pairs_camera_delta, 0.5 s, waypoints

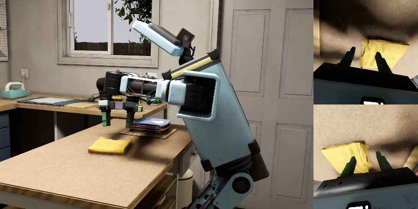R -260 101 1667, 4 100 -3, 12 3 99, 60. L -141 106 1647, -14 99 -1, -12 -3 -99, 60. Base. Camera 1291, 3 -99 -15

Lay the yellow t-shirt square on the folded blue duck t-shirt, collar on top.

R: position x=-13 y=+44 z=-12 rotation rx=+2.1 ry=+0.1 rz=+2.2 grip=+6 | L: position x=+3 y=+45 z=-15 rotation rx=+1.6 ry=+0.0 rz=-3.1 grip=+6 | base forward=+0 left=+0 turn_left=+0.0
